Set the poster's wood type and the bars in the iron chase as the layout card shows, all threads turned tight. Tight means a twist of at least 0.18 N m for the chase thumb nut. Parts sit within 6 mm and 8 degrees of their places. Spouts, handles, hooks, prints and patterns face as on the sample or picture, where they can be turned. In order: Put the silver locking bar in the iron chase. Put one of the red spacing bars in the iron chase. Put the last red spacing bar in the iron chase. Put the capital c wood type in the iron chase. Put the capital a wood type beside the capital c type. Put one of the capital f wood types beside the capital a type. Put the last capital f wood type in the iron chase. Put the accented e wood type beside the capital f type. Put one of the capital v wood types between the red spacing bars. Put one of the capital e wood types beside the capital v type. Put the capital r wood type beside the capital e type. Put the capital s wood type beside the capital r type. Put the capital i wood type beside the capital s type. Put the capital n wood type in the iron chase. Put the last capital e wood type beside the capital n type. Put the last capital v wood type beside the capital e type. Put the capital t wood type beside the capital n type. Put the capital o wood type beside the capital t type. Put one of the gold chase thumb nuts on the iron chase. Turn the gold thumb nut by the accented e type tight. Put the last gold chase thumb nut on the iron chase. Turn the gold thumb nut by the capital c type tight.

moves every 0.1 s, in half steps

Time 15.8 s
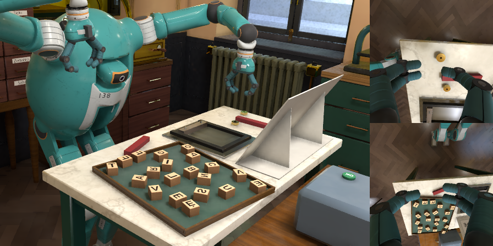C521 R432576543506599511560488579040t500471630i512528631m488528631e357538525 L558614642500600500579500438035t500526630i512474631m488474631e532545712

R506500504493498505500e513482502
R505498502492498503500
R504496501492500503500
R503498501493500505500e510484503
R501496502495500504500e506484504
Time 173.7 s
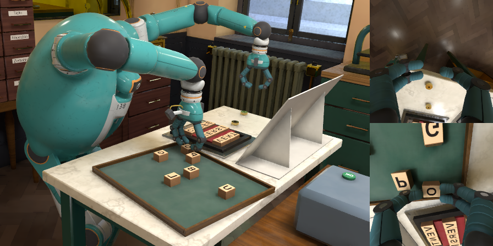C521 R510629535500600500437500578028t500477629i512522630m488522630e460549483 L576614666500600500592500462029t500523630i512478631m488478631e515546710

Rt500498500i500500501m500500501
Rt500502498i500498499m500498499
Rt500506497i500496498m500496498
Rt500510496i500492497m500492497
R500492500
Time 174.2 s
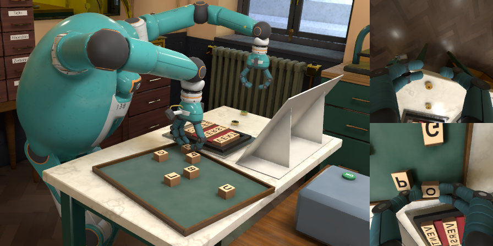C521 R510629535500600500437500578028t500476629i512521631m488521631e460549483 L576614666500600500592500462029t500523630i512478631m488478631e515546710

R500480500i500491497
R500466500i500491496m500491496
R503456503
R515458514499498503500t500510495
R531468527499494503500e533482522
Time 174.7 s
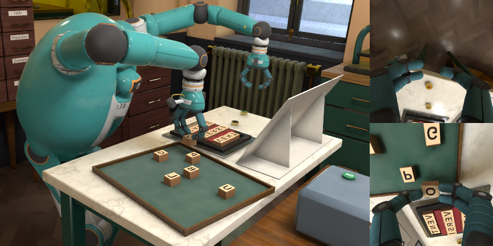C521 R510621535501600500437500578027t500476630i512520631m488520631e460546484 L576614666500600500592500462029t500523630i512478631m488478631e515546710

R549484544500492500500e554490539
R567494559500490500500
R583502573500488500500
R592500580499486498500
R592502582499486498500
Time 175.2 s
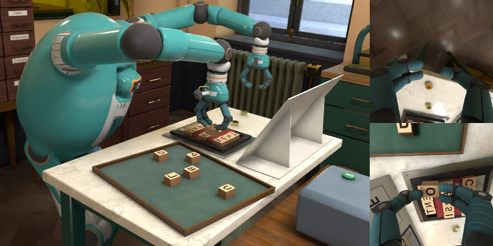C521 R530618552499600500429500571027t500476630i512520631m488520631e480546500 L576614666500600500592500462029t500523630i512478631m488478631e515546710

R590504581499486498500
R577510570500488500500
R565514558502490499500
R545514539501492497500
R527508522
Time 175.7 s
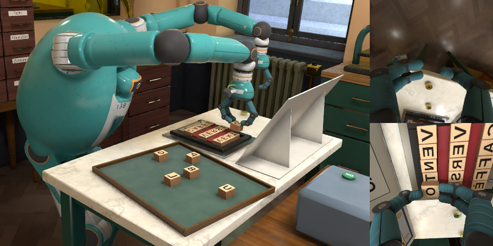C521 R548621569499600500423499563027t500476630i512520631m488520631e494552521 L576614666500600500592500462029t500523630i512478631m488478631e515546710

R512504511499498498500
hold
R500500500
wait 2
R501502502
R499506504
